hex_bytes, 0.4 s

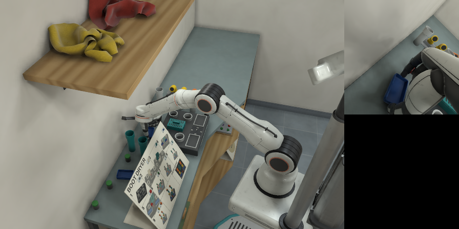R -160 1255 1241, 1 100 0, 13 0 99, 51, tips 22 15 177, 22 115 178, 9 61 100, -14 57 89, -30 56 80. Base. Camera 1283, -1 67 74, 100 2 0

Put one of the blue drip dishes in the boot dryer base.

7BF8115F97FF7FB83BBB88038267FE8027E18008007FB7BA7F780A7BC7FA80A7CD800800800
